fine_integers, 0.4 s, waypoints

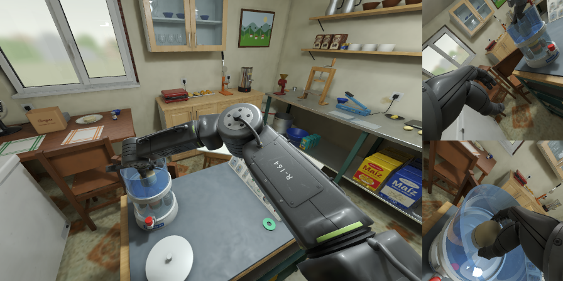R 630 -8 235, -1 -1 -100, 98 -18 -1, 59, tips 13 4 105, 20 76 106, 6 76 105, -7 33 50, -18 33 45. L 460 350 261, 28 -13 -95, -87 39 -31, 40, tips 12 -13 104, 20 -66 105, 5 -65 105, -9 -33 56, -18 -32 50. Base. Head -26 32. Camera 134 -36 668, 76 -37 -53, -44 -90 0
62957,-815,23500,24128,20073,-216,5925,1301,400,10476,2041,7603,10561,552,7566,10550,-747,3343,4967,-1818,3317,4450,45977,34970,26066,-15937,24743,-3907,3998,1245,-1293,10423,2009,-6576,10511,547,-6526,10500,-861,-3331,5560,-1806,-3249,5012,0,0,0,-4520,5592

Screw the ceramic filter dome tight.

63080,-813,23582,11768,29133,-159,6167,1237,230,10471,2038,7623,10556,550,7605,10548,-847,3387,5312,-1820,3313,4907,45947,34942,26090,-15735,24838,-3926,4008,1252,-1295,10424,2005,-6582,10518,544,-6561,10494,-867,-3329,5549,-1780,-3246,5021,1,-52,-2,-4360,5607
